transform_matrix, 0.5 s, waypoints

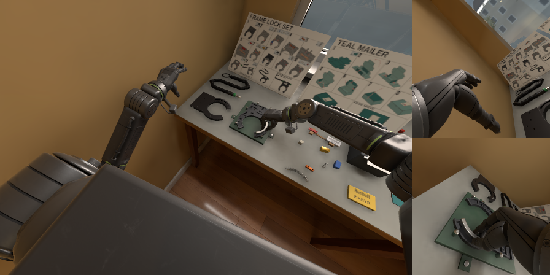R 593 -50 817, -1 3 -100, 37 93 2, 5, tips 13 27 105, 21 44 106, 5 46 105, -9 36 47, -18 35 42. L 520 312 997, 70 0 -71, -71 -1 -70, 81, tips 13 10 103, 18 -89 104, 3 -90 105, -11 -90 102, -24 -88 86. Base. Camera 116 29 1365, 49 22 -84, 40 -91 0
right matrix: -0.929 0.369 -0.012 0.593 0.369 0.929 0.026 -0.050 0.020 0.020 -1.000 0.817; gripper: 0.005; thumb: 0.013 0.027 0.105; index: 0.021 0.044 0.106; middle: 0.005 0.046 0.105; ring: -0.009 0.036 0.047; little: -0.018 0.035 0.042
left matrix: 0.005 -0.710 0.704 0.520 -1.000 -0.007 0.000 0.312 0.005 -0.704 -0.710 0.997; gripper: 0.081; thumb: 0.013 0.010 0.103; index: 0.018 -0.089 0.104; middle: 0.003 -0.090 0.105; ring: -0.011 -0.090 0.102; little: -0.024 -0.088 0.086
base: 0.000 0.000 0.000

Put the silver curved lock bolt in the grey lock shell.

right matrix: -0.930 0.369 -0.014 0.595 0.368 0.929 0.024 -0.051 0.022 0.017 -1.000 0.816; gripper: 0.000; thumb: 0.017 0.047 0.098; index: 0.018 0.036 0.103; middle: 0.005 0.040 0.102
